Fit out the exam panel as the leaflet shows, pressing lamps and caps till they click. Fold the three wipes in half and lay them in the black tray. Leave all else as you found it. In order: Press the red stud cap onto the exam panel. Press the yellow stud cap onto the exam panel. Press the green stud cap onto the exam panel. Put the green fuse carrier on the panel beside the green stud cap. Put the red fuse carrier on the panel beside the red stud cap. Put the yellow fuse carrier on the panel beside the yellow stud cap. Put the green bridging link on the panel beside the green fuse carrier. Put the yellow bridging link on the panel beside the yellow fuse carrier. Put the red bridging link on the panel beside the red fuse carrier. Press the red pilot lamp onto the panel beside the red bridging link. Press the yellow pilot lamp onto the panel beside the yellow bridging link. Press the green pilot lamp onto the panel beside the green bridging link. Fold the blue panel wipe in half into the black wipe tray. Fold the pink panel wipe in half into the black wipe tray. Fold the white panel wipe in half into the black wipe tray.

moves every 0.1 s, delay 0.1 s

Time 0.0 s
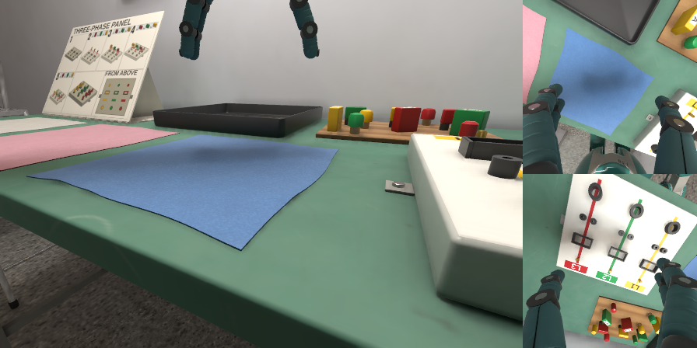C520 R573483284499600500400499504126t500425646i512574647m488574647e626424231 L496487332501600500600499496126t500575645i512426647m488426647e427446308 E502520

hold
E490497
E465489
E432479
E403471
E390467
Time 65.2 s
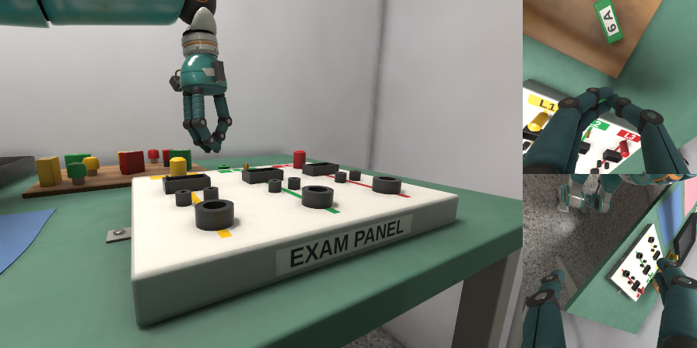C512 R565486283437577508424437513126t500425646i512574647m488574647e632450211 L477510363510599499557495582000t500505645i512496646m488496646e411466321 E514512

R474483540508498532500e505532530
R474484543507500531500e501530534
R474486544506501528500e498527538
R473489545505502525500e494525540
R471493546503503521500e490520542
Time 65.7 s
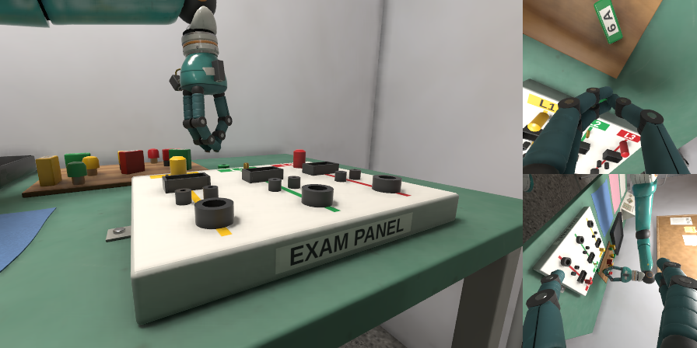C512 R547475308404524513476403500126t500425646i512574647m488574647e633470234 L477510363510600499557495582000t500505645i512496646m488496646e411466321 E514512

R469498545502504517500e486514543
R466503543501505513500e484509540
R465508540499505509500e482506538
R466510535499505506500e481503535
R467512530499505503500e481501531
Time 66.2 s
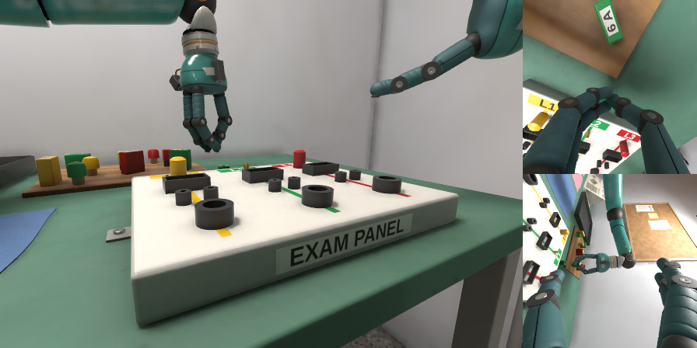C512 R529475331402499520501400499126t500425646i512574647m488574647e624475256 L477510363510599499557495582000t500505645i512496646m488496646e411466321 E514512

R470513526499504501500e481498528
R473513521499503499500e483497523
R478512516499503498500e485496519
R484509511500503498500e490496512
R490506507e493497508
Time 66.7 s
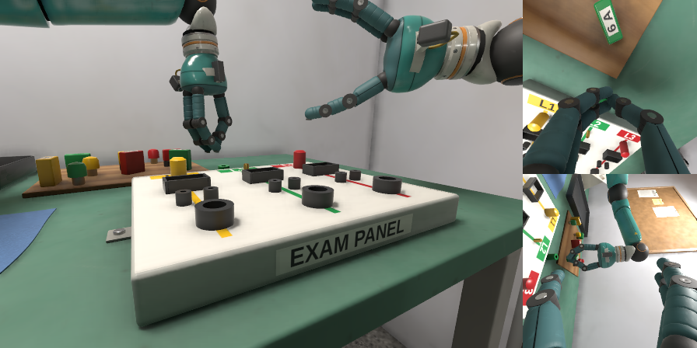C512 R514482343403499525501400500126t500425646i512574647m488574647e615474268 L477510363510599499557495582000t500505645i512496646m488496646e411466321 E514512

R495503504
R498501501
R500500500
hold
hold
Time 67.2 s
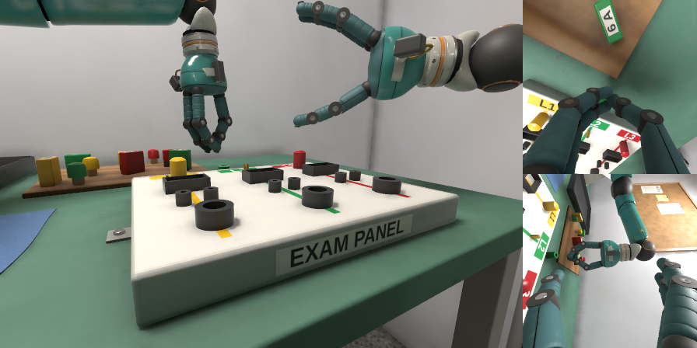C512 R512483345404500526500400500126t500425646i512574647m488574647e614474270 L477510363510599499557495582000t500505645i512496646m488496646e411466321 E514512

L500500500500502500500t500499499i500501499m500501499
L501500499500504501500t500507500i500494500m500493500
L503500497500508501500t500517501i500484501m500484501
L504500496501513502500t500520501i500480501m500480501
L505500495501516502500
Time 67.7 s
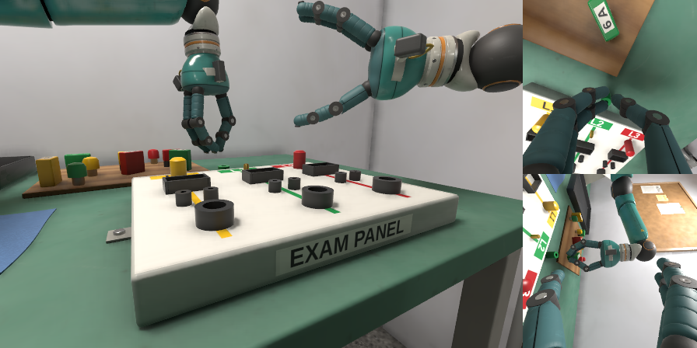C512 R512483345404500526500400500126t500425646i512574647m488574647e614474270 L478510362508600499567495574017t500518646i512484647m488484647e412466321 E514512

L505501495501516502500t500508500
L505501495501516502500
L505501495501517503500
L505501495501517503500
L505500495501516502500
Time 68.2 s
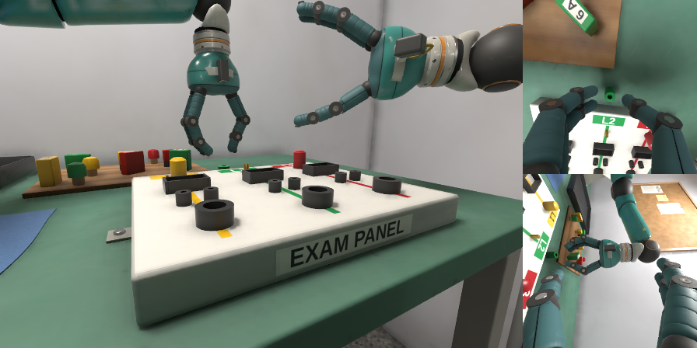C512 R512483345404500526500400500126t500425646i512574647m488574647e614474270 L480511359503600499587498549034t500526646i512475647m488475647e415466322 E514512

L504500495501515502500
L504500495501514502500
L503500497500510501500
L502500499500506501500
hold
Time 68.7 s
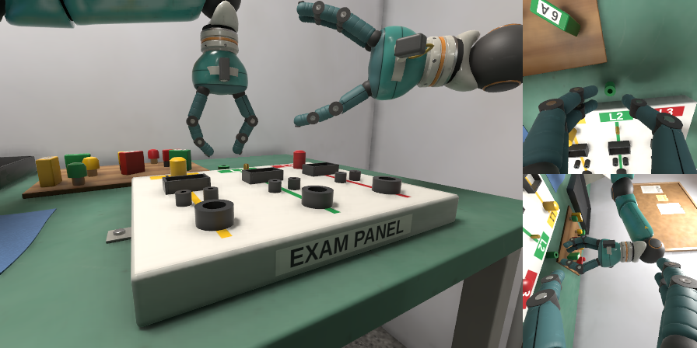C512 R512483345404500526500400500126t500425646i512574647m488574647e614474270 L482511358500600500596500529034t500526646i512475647m488475647e417466323 E514512

hold
hold
L500503500
L500506500
L501510500
L501512500
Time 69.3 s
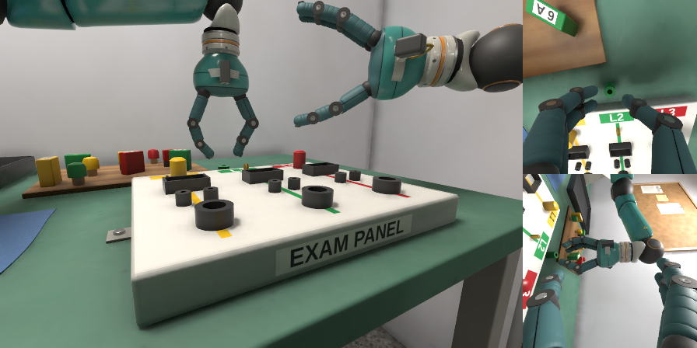C512 R512483345404500526500400500126t500425646i512574647m488574647e614474270 L482512358500600500596500529034t500526646i512475647m488475647e417467323 E514512

L501513500
L500512500
L500510500
L501507500
L501504500
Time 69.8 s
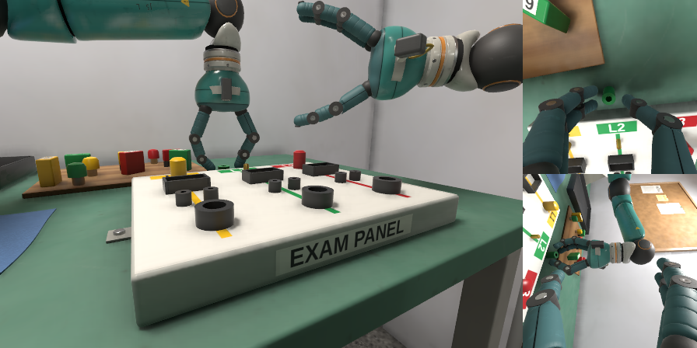C512 R512483345404500526500400500126t500425646i512574647m488574647e614474270 L482519358500600500596500529034t500526646i512475647m488475647e417470323 E514512

hold
hold
hold
Lt500494500i500506500m500506500
hold
Li500506500m500506500
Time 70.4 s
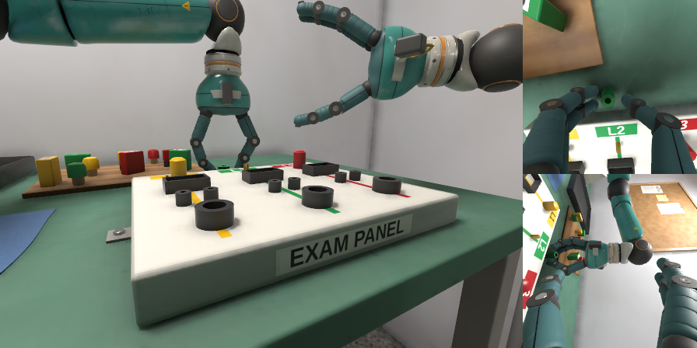C512 R512483345404500526500400500126t500425646i512574647m488574647e614474270 L483519358500600500596500529029t500524646i512477647m488477647e417470323 E514512

Lt500494500i500506500m500506500
Lt500495500i500506500m500506500
Lt500495500i500506500m500506500
Lt500494500i500506500m500506500
Lt500499500i500506500m500506500
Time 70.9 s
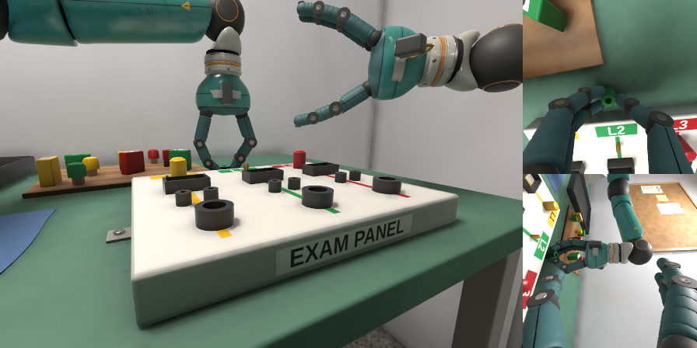C512 R512483345404500526500400500126t500425646i512574647m488574647e614474270 L483519358500600500596500529013t500516646i512486647m488486647e417470323 E514512

Lt500497499i500503499m500503499
Lt500494497i500505497m500505497
Lt500489495i500507496m500506496
Lt500489495m500507497
hold
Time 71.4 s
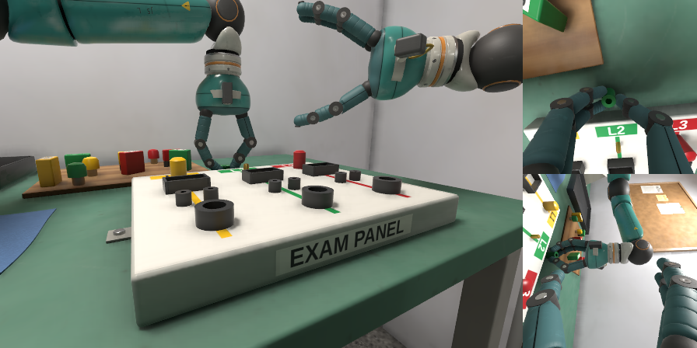C512 R512483345404500526500400500126t500425646i512574647m488574647e614474270 L483519358500600500596500529010t500514645i512488646m488488646e417470323 E514512

Li500507498
hold
hold
Rt500508500i500492500m500492500 L500499500500500499500
Rt500512500i500488500m500488500
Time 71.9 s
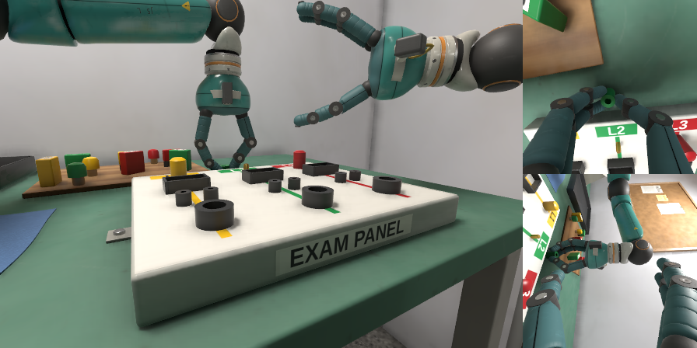C512 R512483345404500526500400500126t500427646i512572647m488572647e614474270 L483519358500600500596500529009t500514645i512487647m488487647e417470323 E514512

R499500500t500511500i500489500m500489500 L499496500500501498500
R498501500t500509499i500490499m500490499 L499493500500501497500
R497501501t500507500i500489500m500489500 L499488500500501495500
R497501501t500506500i500489500m500489500 L500484500500502493500
R496502501t500506500i500488500m500488500 L499480500500503492500
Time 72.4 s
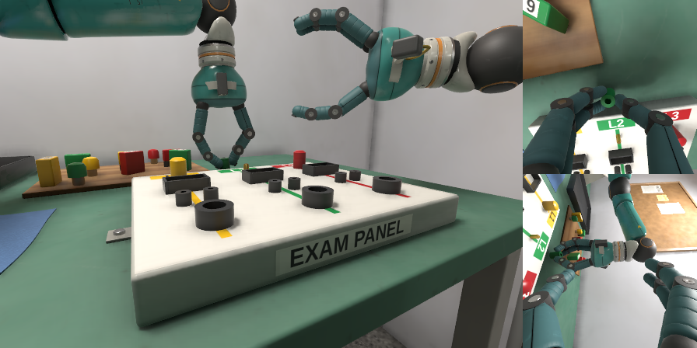C512 R511484345404500526500400500094t500442646i512554647m488554647e614474270 L483514358508600500596492527009t500514645i512487647m488487647e413468322 E514512

R495502501t500507500i500489500m500489500 L498477500500503490500
R494502501t500507500i500489500m500489500 L497476499500503488500
R494503502t500508500i500488500m500488500 L495479499500503487500
R494503502t500508500i500488500m500488500 L495486499500504487500
R493503502t500509500i500488500m500488500 L497493499500504486500
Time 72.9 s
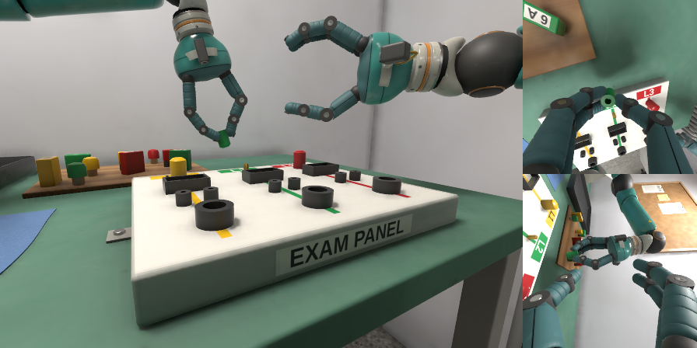C512 R508485346403500526500400500070t500451646i512539647m488539647e612475272 L481503357527596499594474522009t500514645i512487647m488487647e406467319 E514512

R493503502499500500500t500509500i500494500m500494500 L497495499500504485500
R493503502t500509500i500495500m500495500 L497495500501504486500
R494502502t500512500i500496500m500496500 L497496500501504486500
R494503502t500508500i500499500m500499500 L497496499500504486500
R493503502t500509498i500491498m500491498 L496497499499504486500e485505489
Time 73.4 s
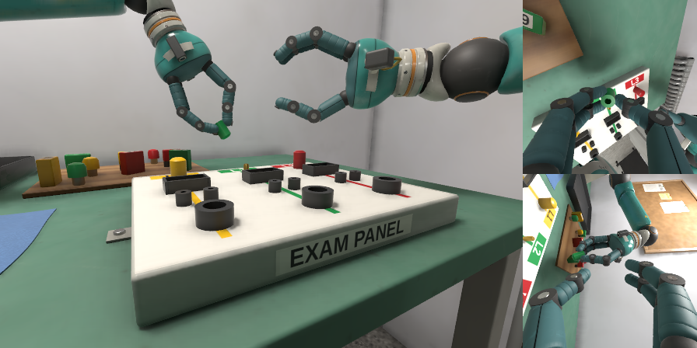C512 R504487347403500526500400500044t500467646i512528647m488528647e610477274 L480500357554584496584447513009t500514645i512488647m488487647e394470312 E514512

R493503502t500503500i500498500m500498500 L496497500500503486500e485505489
R494503502t500508498i500494499m500494499 L497496500500503486500e486506489
R494503501t500501501i500502501m500502501 L497497499500504486500
R494501501 L496496499500504486500
R493503502 L496497499500504486500t500491497i500508497m500508497
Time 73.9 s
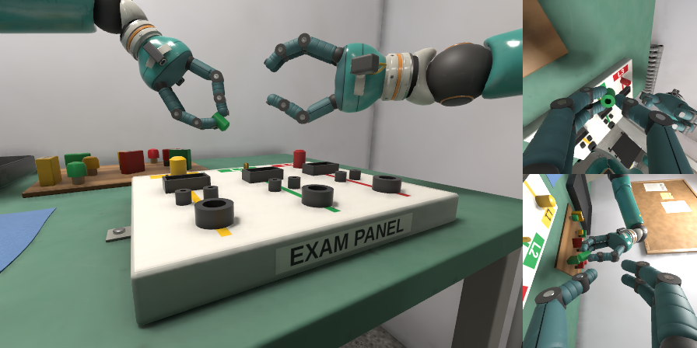C512 R501488348403500526500400500036t500472645i512525647m488525647e607478276 L479497356573567491568427508009t500514645i512487647m488487647e387474306 E514512

R493503502i500502500m500502500 L497496500500504486500
R494503502 L497497499500504486500
R494503502 L497498499500504486500
R493503502 L497497499500504486500
R493503502 L497497499501504486500
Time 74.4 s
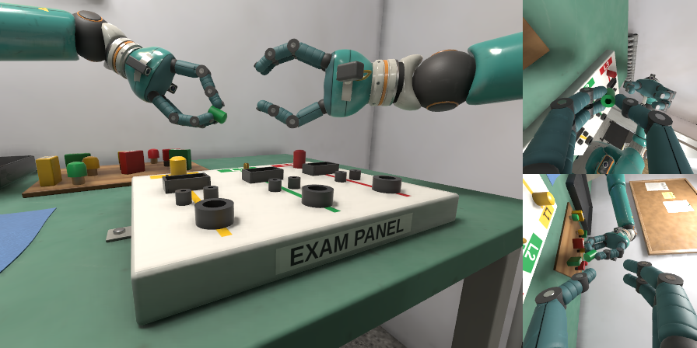C512 R497489349403500526500400500038t500471646i512527647m488527647e605479278 L477495356588546485547412504009t500514645i512488647m488487646e384481303 E514512

R494503502 L496497500501503486500
R494503502 L497497500500504486500
R494503502500501499500 L497497499500504486500
R493502502 L497498499500504486500
R493502501 L497497499500504487500
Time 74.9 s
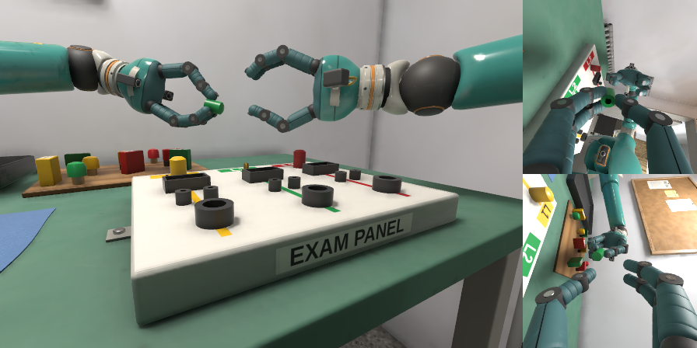C512 R494491350404500527500400500038t500471646i512527647m488527647e603480280 L475493355595524480524403501009t500514645i512488647m488487646e385489302 E514512

R494503502 L498497499500503488500
R496503502 L498498500500503489500
R496502501 L498498500500503491500
R496501500 L499499500500502493500
R497501500 L500499499500501495500
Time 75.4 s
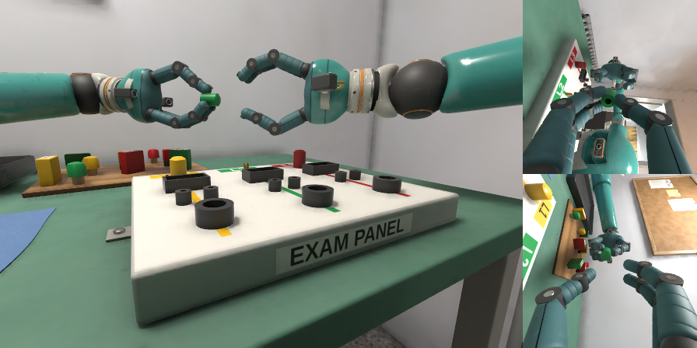C512 R491492350404501527499400500038t500471646i512527647m488527647e600481281 L474491355597504474504400500009t500514645i512488647m488487646e388497302 E514512

L500499499500501496500
hold
R500500501
hold
hold
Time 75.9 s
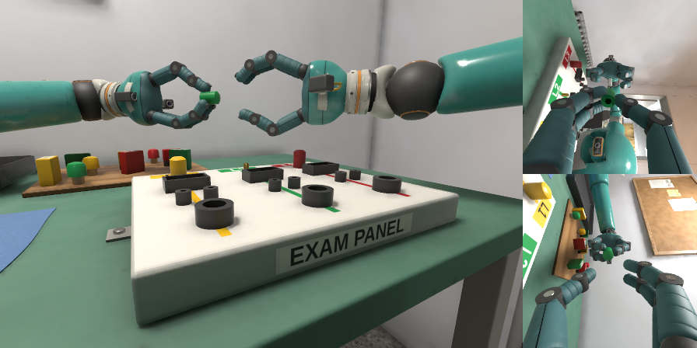C512 R490492351404501527499400500038t500471646i512527647m488527647e600481282 L474491355596500473500400500009t500514645i512488647m488487646e389500302 E514512

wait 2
R499500499
R497500499
R496501499499500499500
R495501499499501499500
R494500498
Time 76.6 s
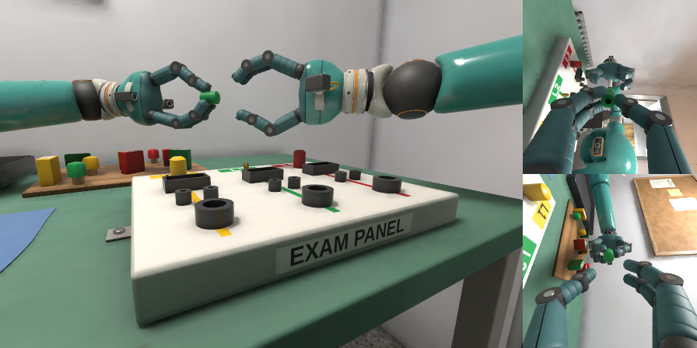C512 R489492350404502527499400501038t500471646i512527647m488527647e599481282 L474491355596500473500400500009t500514645i512488647m488487646e389500302 E514512

R494501498500501499500
R495501498
R495501499500501499500
R494501499499501499500
R494500499499501499500
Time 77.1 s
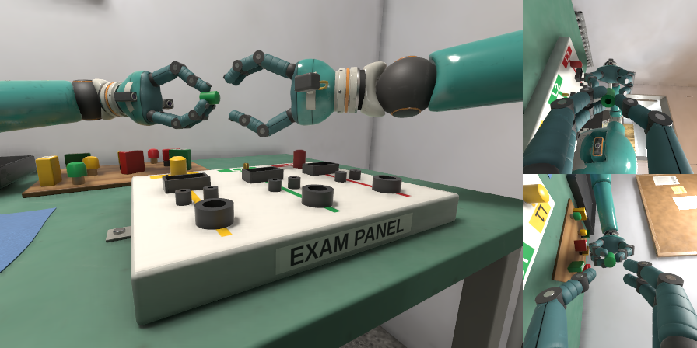C512 R486493349404503529497400501038t500471646i512527647m488527647e598480283 L474491355596500473500400500009t500514645i512488647m488487646e389500302 E514512

R494500499500501499500
R494500500
R494501500
R494500501
R495500501
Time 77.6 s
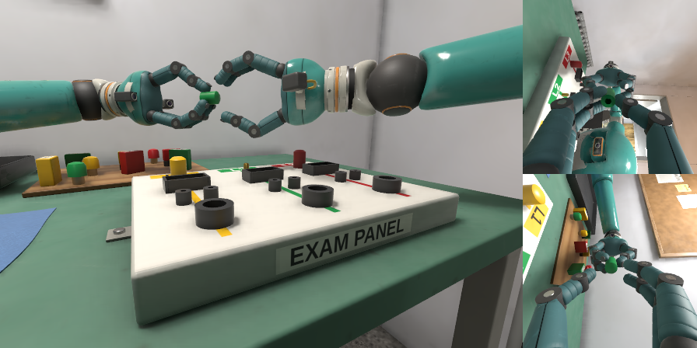C512 R482493349405504530496400501038t500471646i512527647m488527647e596480284 L474491355596500473500400500009t500514645i512488647m488487646e389500302 E514512

R495500501
R494501501
R494500502
R495500502
R496500502
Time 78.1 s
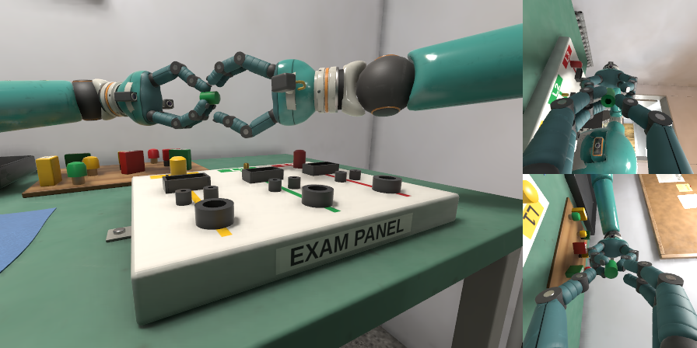C512 R480493350405504530496400501038t500471646i512527647m488527647e594481285 L474491355596500473500400500009t500514645i512488647m488487646e389500302 E514512

R497501501
R498500501
hold
R500500500
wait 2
Rt500506500i500495500m500495500
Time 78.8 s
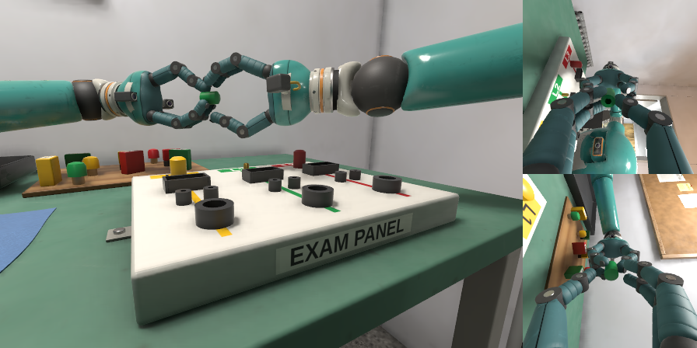C512 R479493351405504530496400501038t500471646i512527647m488527647e593481286 L474491355596500473500400500009t500514645i512488647m488487646e389500302 E514512

hold
Rt500506500i500495500m500495500
Rt500506500i500495500m500495500
Rt500506500i500494500m500495500
Rt500506500i500494500m500495500
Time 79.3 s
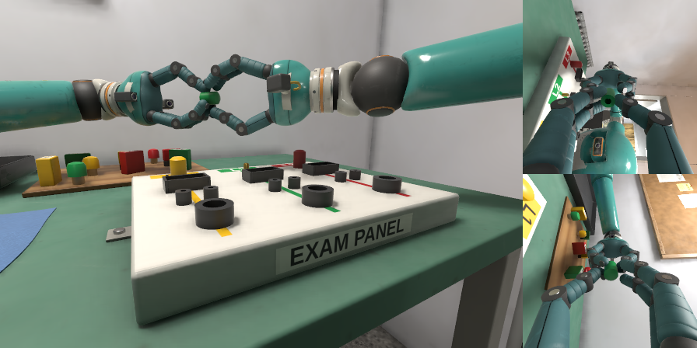C512 R479493350405504530496400501023t500480646i512522647m488520647e593481286 L474491355596500473500400500009t500514645i512488647m488487646e389500302 E514512

Rt500506500i500494500m500495500
Rt500506500i500493499m500495500 L500499500t500492497i500509496
Rt500501500i500492499m500495500
Rt500499499i500492499m500494500
Rt500503499i500499500m500498500
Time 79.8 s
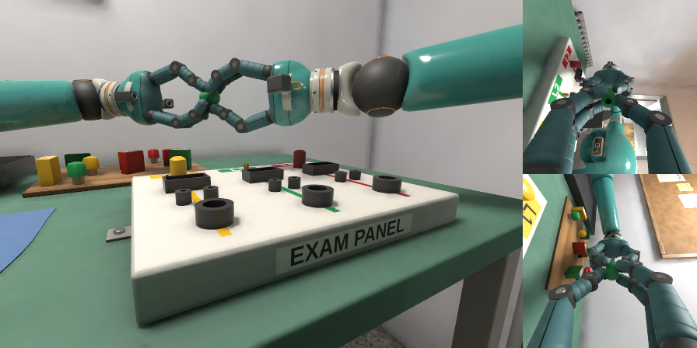C512 R479493351405504530496400501013t500485646i512515647m488515647e593481286 L474491355596500473500400500009t500514645i512488646m488487646e389499302 E514512

Rt500509497i500498498m500497498
Rt500514495i500495497m500495497 L500500500
Rt500514495i500492497m500492497
Rt500512495m500491497
hold
Ri500491497
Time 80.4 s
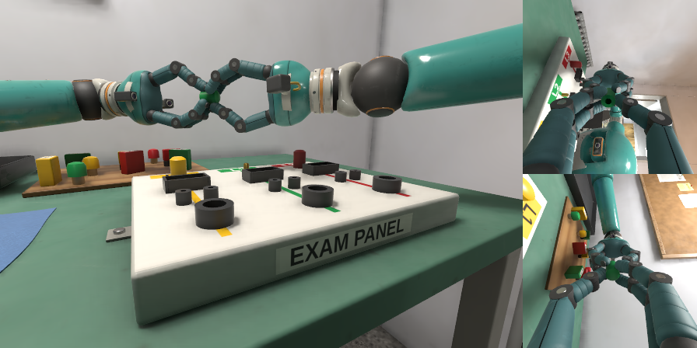C512 R479493351405504530496400501010t500487645i512515647m488514647e593481286 L474491355596500473500400500009t500514645i512488646m488488646e389499302 E514512

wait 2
Lt500495498i500505498m500504498
Lt500499500i500501500m500501500
Lt500501500i500499500m500499500
Lt500502500i500497500m500497500
Lt500503500i500496500m500496500
Lt500506500i500493500m500493500
Lt500510500i500490500m500491500
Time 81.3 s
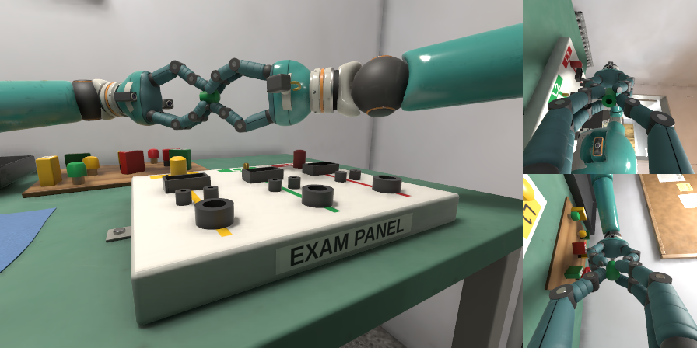C512 R479493351405504530496400501010t500488645i512515647m488514647e593481286 L474491355596500473500400500016t500518646i512485647m488485647e389500302 E514512

Lt500507500i500492500
Li500494500
Li500498500
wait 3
R501500500 L499500500
R503500499 L496500501
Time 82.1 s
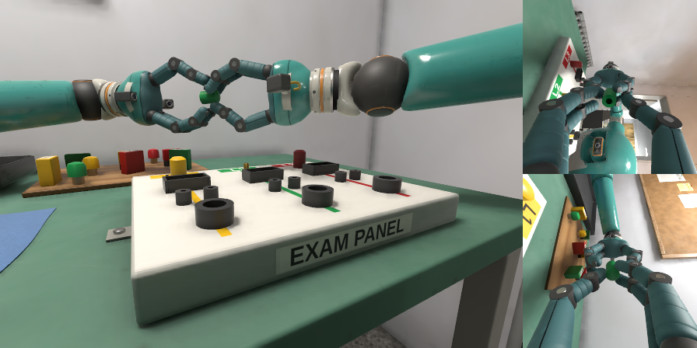C512 R479493351405504530496400501010t500488645i512515647m488515647e593481286 L474491355596500473500400500032t500526646i512476647m488476647e389499302 E514512

R505500498 L493500502
R507500497 L490500503
R509500497 L486500504
R510500496500500498500 L481500506
R509499495500499496500 L478499507
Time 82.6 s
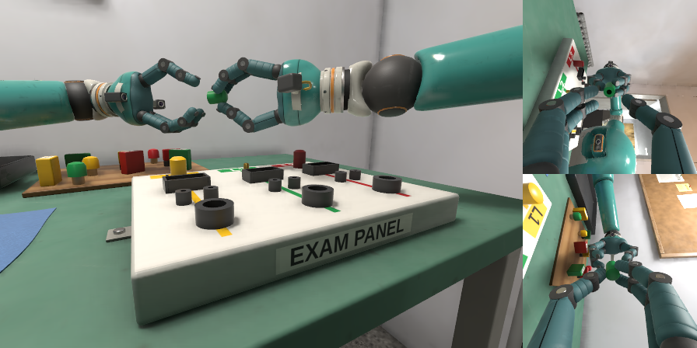C512 R482493349405505530496400501010t500488645i512515647m488515647e596481284 L468491357596500473500400500032t500526646i512476647m488476647e388499302 E514512

R505498496500497494500 L479499509499498502500
R502499497501496492500 L483500509497496505500
R501498498501496490500 L489500507495494507500
R502498499501496489500 L495499504493492509500e485482491
R502498498501496489500 L497499502493490511500
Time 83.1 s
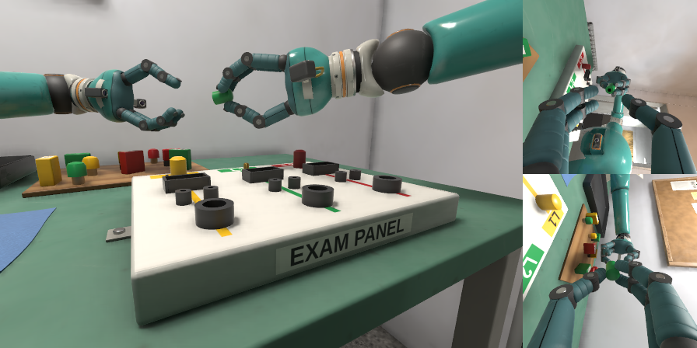C512 R485493347405520524479402499010t500488645i512515647m488515647e596465284 L460491361598508482510401508032t500526646i512476647m488476647e383492300 E514512

R502498498500495489500 L497499502493490511500
R502498498500495489500 L497499502493490511500
R501498498501495489500 L497498503493490511500
R501499497501496488500 L497499503493490511500
R501498497501496488500 L497499503493490511500
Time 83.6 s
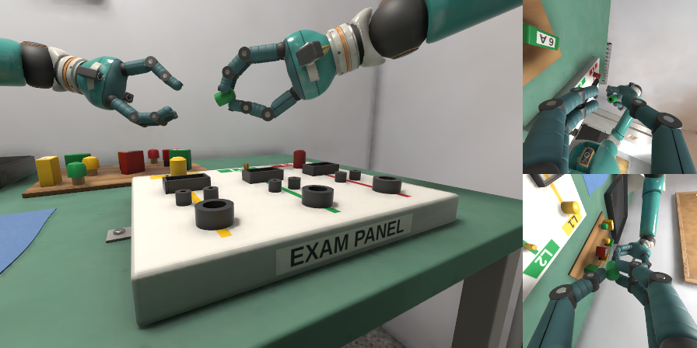C512 R486493346409538517461408496010t500488645i512515647m488515647e592452285 L458491363597525497525406522032t500526646i512476647m488476647e377483295 E514512

R501498497501495489500 L497499503493490511500
R501499497501495489500 L498498504493490511500
R502499497501496488500t500510496m500490496 L498499504492490511500
R502498497501496488500 L498498504492491511500
R502499497501495489500 L498499504493491511500
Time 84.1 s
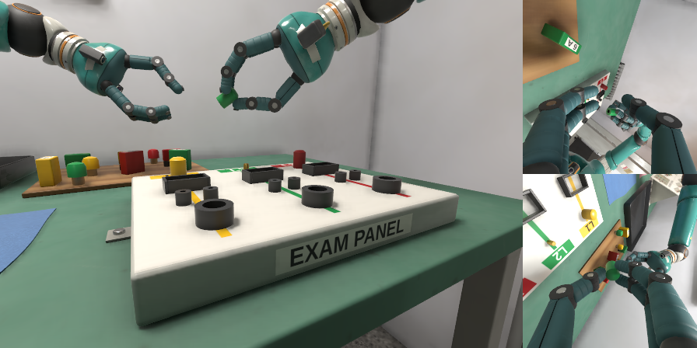C512 R488493345418557511442419490010t500487645i512515647m488514647e584439284 L457490365589545509538417541032t500526646i512476647m488476647e374471292 E514512

R502499498501495489500 L499499504493490511500
R501499497500496489500 L499499505493490511500
R501499497501496488500 L498498504493490512500
R501500497501495488500 L498499504493490512500
R501500497501495489500 L499499504493490511500
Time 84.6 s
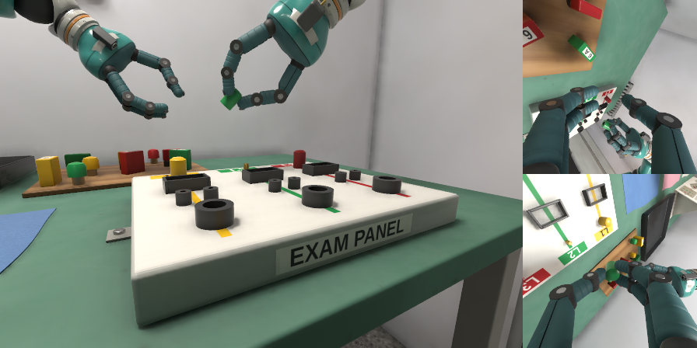C512 R490493343433574505426435482010t500487646i512515647m488514647e573428283 L455490368572567518546435560032t500526646i512476647m488476647e376464294 E514512

R501500497501496489500 L500500504492490511500
R500500497501496489500 L500500504492490511500
R500500497500495489500 L500500504493490511500
R501501498500495488500e484497500 L499500504493490511500
R501501498501495488500e487500502 L500500504493491511500
